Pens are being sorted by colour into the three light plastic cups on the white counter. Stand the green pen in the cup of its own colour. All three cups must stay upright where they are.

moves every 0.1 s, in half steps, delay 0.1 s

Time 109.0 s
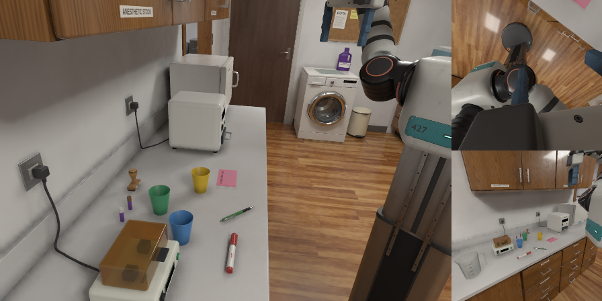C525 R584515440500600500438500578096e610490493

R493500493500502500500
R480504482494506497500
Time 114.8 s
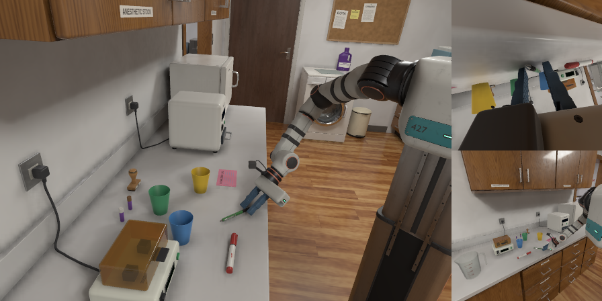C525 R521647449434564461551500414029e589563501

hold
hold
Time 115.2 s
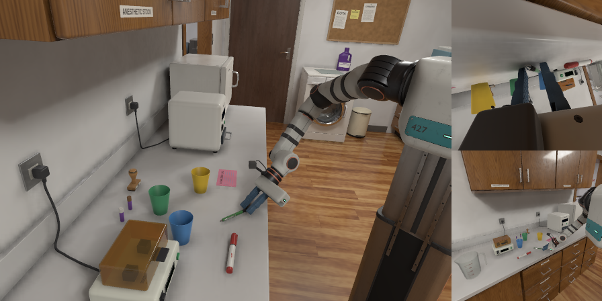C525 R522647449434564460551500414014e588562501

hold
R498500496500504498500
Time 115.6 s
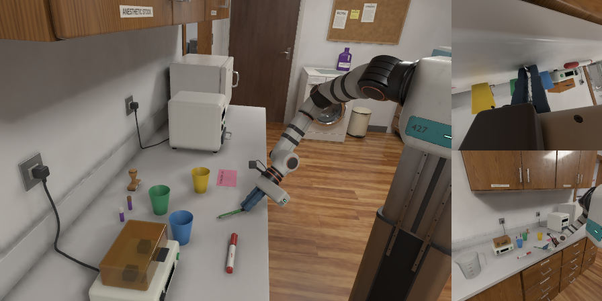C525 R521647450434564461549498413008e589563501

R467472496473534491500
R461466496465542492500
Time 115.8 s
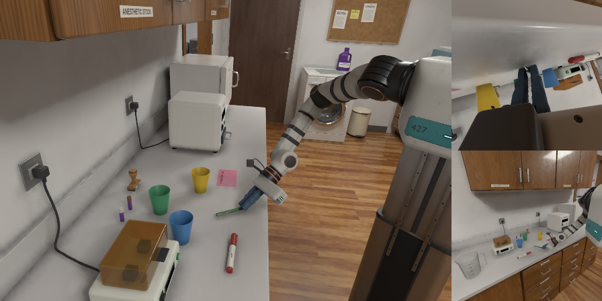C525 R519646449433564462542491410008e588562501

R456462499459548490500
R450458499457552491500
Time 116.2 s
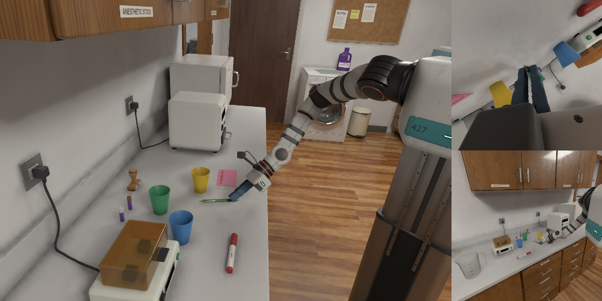C525 R508637450425559470502457410008e587563501

R449460495453550491500
R449460493453550491500
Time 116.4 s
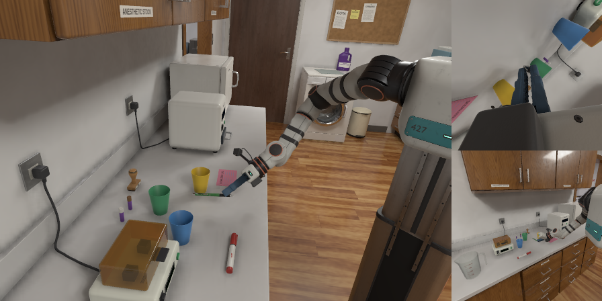C525 R503634450423558473488445417008e587564500

R449458492451548491500
R450456487451548489500
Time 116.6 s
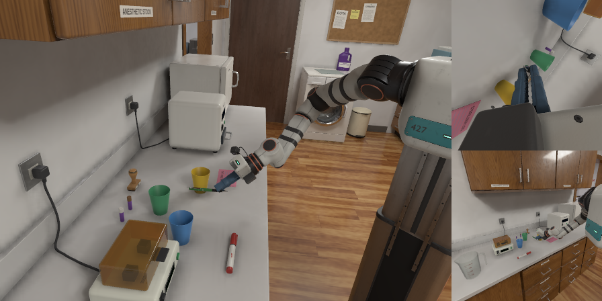C525 R498629449421557477471432433008e586565499

R448454484451548489500
R446452484451548491500
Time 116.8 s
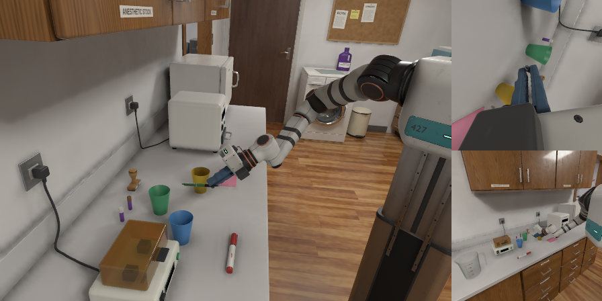C525 R490623448420557481454421460008e583568496

R442448484451548491500
R440448484453548489500
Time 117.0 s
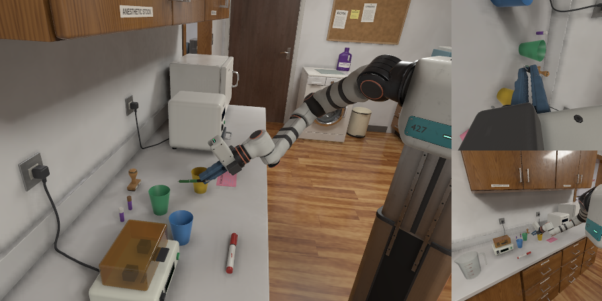C525 R486619446419557484447418479008e581570494

R442452484452548487500
R444454484450546485500
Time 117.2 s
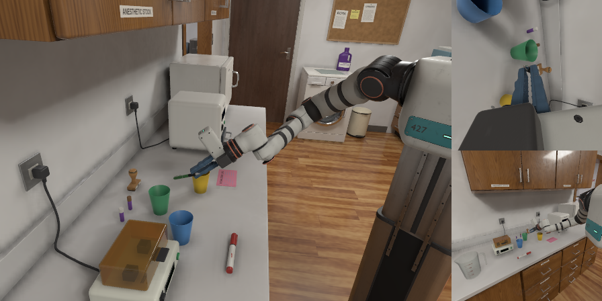C525 R477613445420558488441420511008e576575487

R448458482448544484500
R452464481448540482500
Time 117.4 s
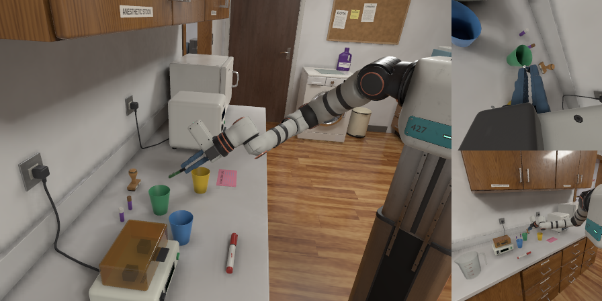C525 R471608443422561490440429536008e571578481

R459472478452536483500
R470478479456530485500
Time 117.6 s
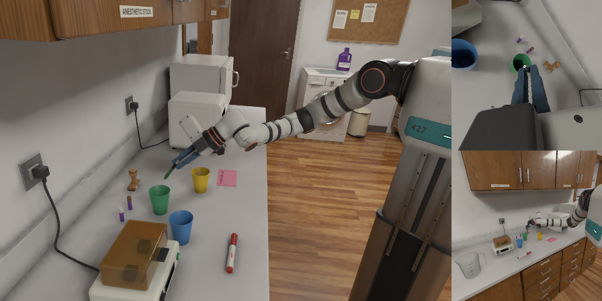C525 R465605441425565488442443558008e567578474

R478486480464522488500
R486494485475516491500
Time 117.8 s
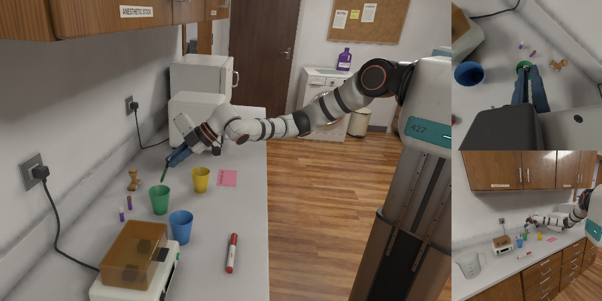C525 R462603438428567485445457572008e564578470

R495498492487508495500
hold
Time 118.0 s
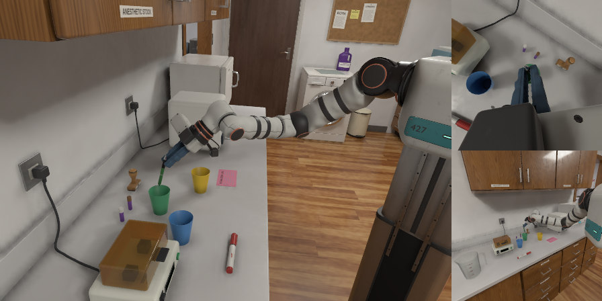C525 R461603437429568484448464577008e563578469

hold
R504498500500500500500
hold
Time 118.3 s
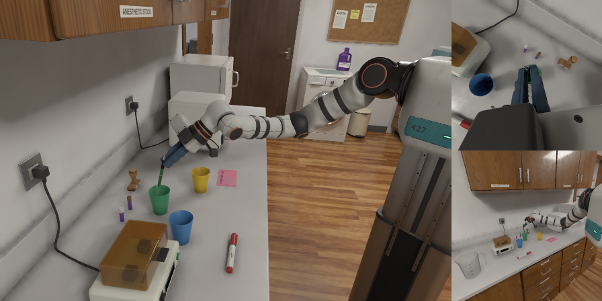C525 R460603437429568483448465578008e563578469

R502512498
R502532498
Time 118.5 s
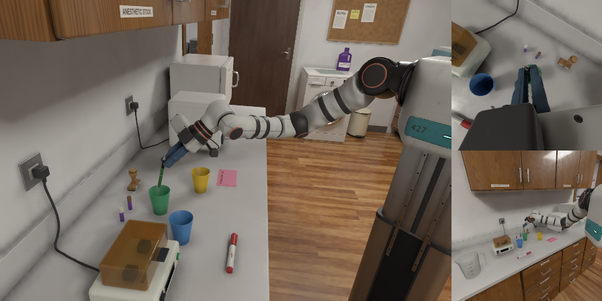C525 R461603437429568483448465578008e563578469

R502550500
R504564500
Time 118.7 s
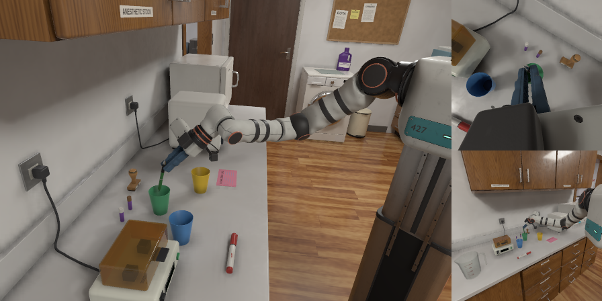C525 R460610437429569483448465578008e564581467

R504562500
R504554500
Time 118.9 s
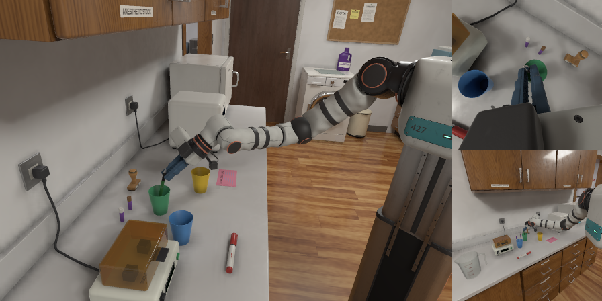C525 R460615437429569483448465578008e565582465

R504540500
R502526498
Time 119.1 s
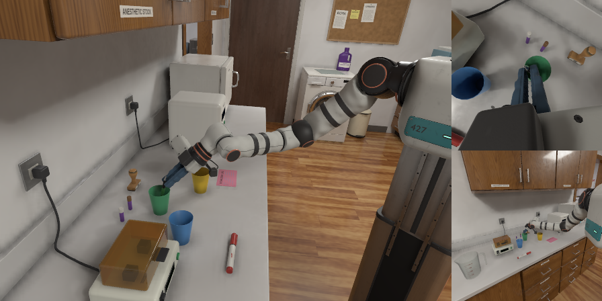C525 R461622437429568483448465578008e566584462

R502514498
R504510500
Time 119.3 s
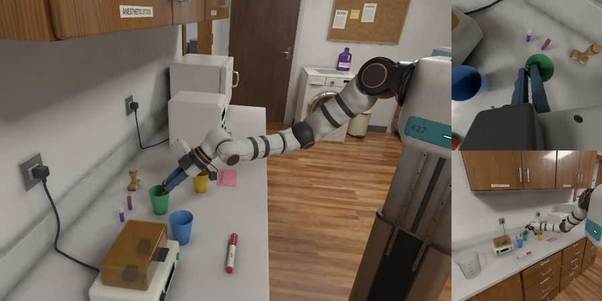C525 R460624437429568483448465578008e566585461

hold
hold
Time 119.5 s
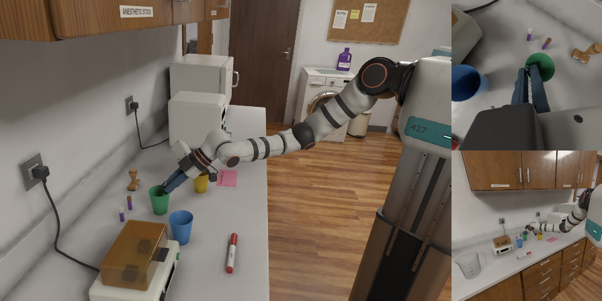C525 R460624437429568483448465578008e566585461

hold
R502502500500500500526
hold
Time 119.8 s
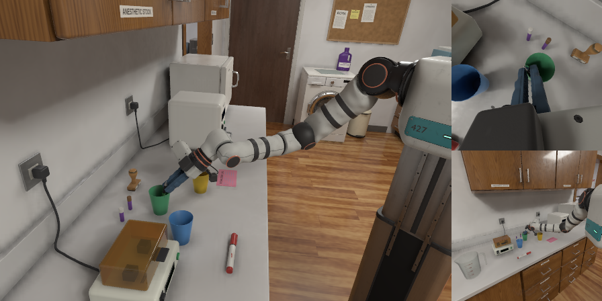C525 R461624437429568483448465578008e566585461

hold
hold
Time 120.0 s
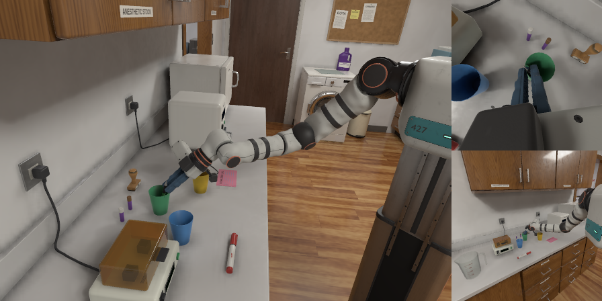C525 R461625437429568483448465578014e566585461

hold
R506496495
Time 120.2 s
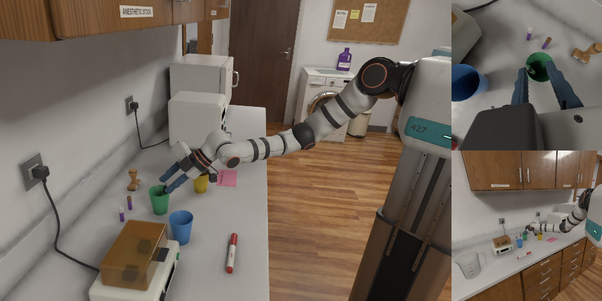C525 R460625437429568483448465578034e566585461

R509496491500500500508
R513496489
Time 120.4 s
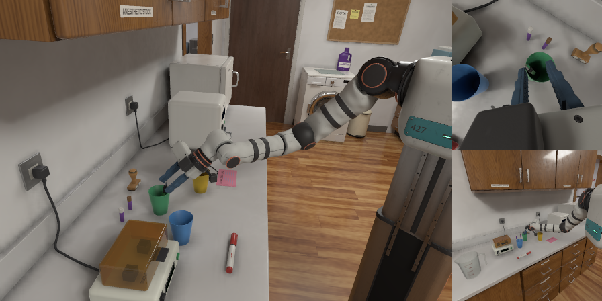C525 R461625437429568483448465578034e566585461

R515496486500500500514
R517494490
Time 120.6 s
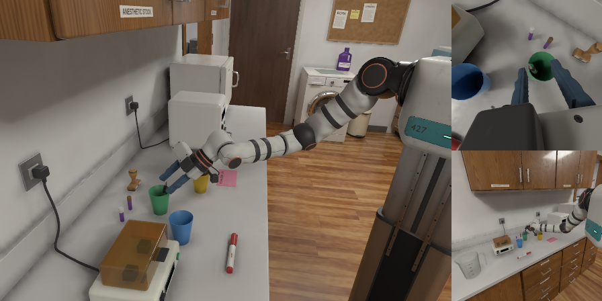C525 R462624436429568483448465578042e567585461

R524488497500502500514
R535472508500506500500
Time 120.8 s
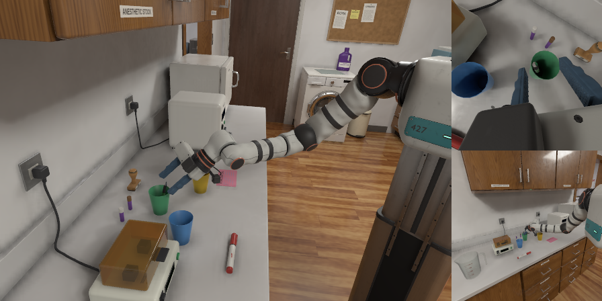C525 R464624434429568483448465578061e569586463

R546456517500510500514
R552448518500516500500
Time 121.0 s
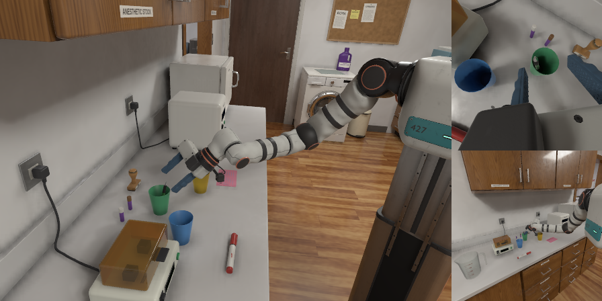C525 R468620436428568486451465580074e572585470

R553444520500524500514
R542452518500524498500
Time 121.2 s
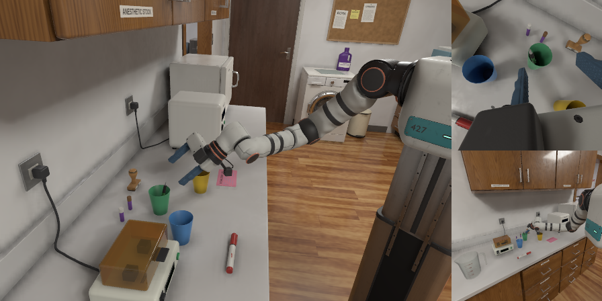C525 R473616438427568489455465582082e573584473

R528464513500520498500
R515478508500514498500
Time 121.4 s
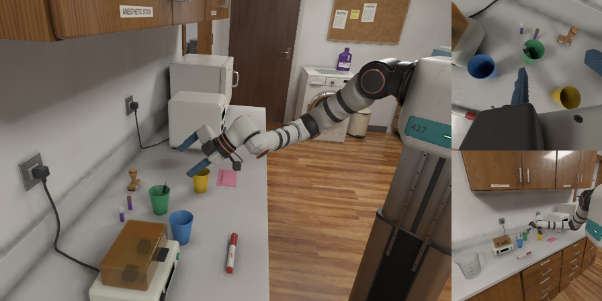C525 R479609440427568498465465587096e574581479

hold
hold
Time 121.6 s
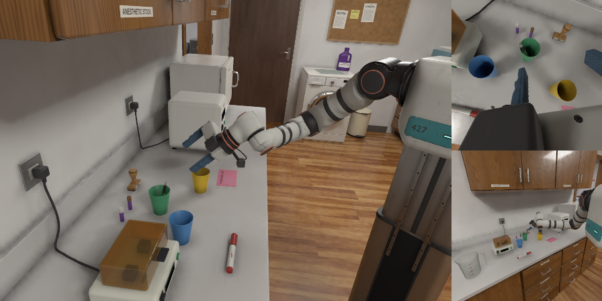C525 R480607441427568501469466589096e574581480

hold
R502498498
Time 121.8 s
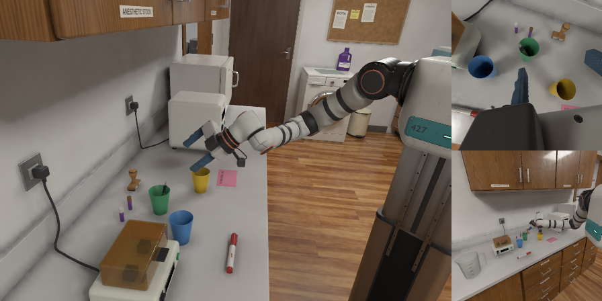C525 R480607441427568501469466589096e574581479

hold
hold
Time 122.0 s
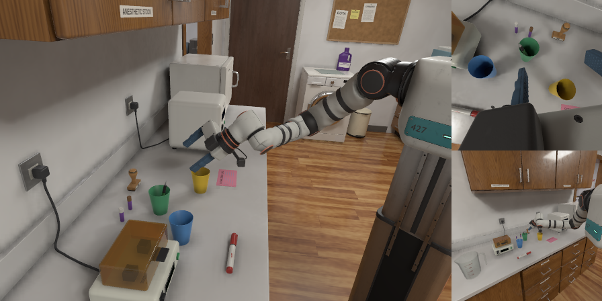C525 R480607441427569501469466588096e574580479

hold
hold
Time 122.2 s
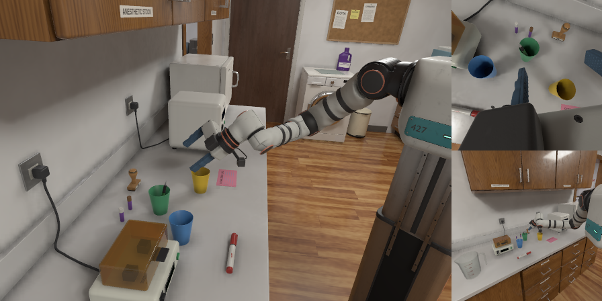C525 R480607441427569501469466588096e574580479

hold
hold
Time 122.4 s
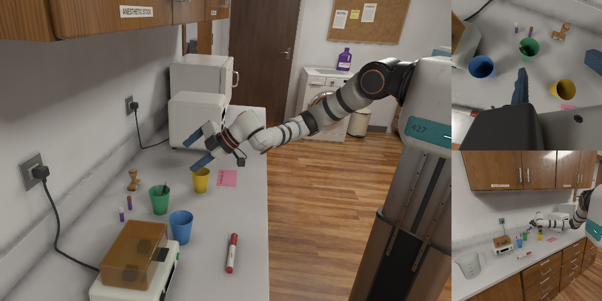C525 R480607441427569501469466588096e574580479

hold
hold
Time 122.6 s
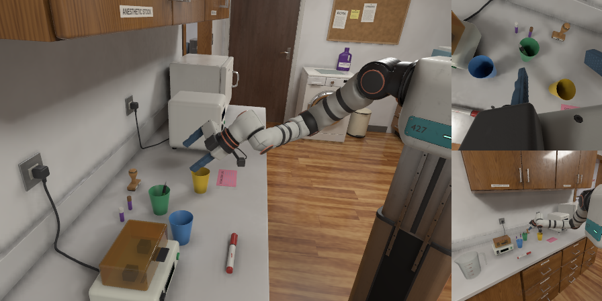C525 R480607441427569501469466588096e574580479

done
